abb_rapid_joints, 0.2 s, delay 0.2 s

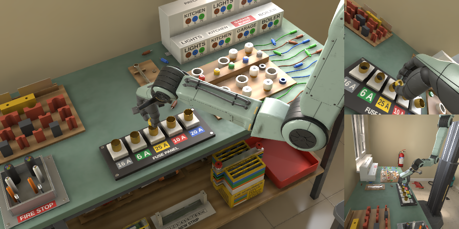R joints -35 1 95 -23 -68 40, 522 240 94, 0 0 -100, 100 -2 0, 17, tips 20 38 148, 31 73 149, 8 74 150, -14 52 67. Torso joints 832. Base. Camera -283 536 975, 64 -29 -71, -47 -88 -6
MoveAbsJ [-35.2,1.4,95.4,-22.9,-67.7,39.7], vmax, fine, tool0;
g_MoveTo 17.0;
Set_thumb [20.3,37.5,148.3];
Set_index [31.1,73.3,149.4];
Set_middle [8.2,74.0,149.8];
Set_ring [-13.5,52.1,67.2];
Set_torso [832.1];
Set_base [0.0,0.0,0.0];

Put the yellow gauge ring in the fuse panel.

MoveAbsJ [-35.2,1.2,94.4,-23.1,-66.5,40.3], vmax, fine, tool0;
g_MoveTo 2.1;
Set_thumb [21.0,47.2,145.5];
Set_index [29.7,69.0,148.8];
Set_middle [8.0,69.3,147.9];
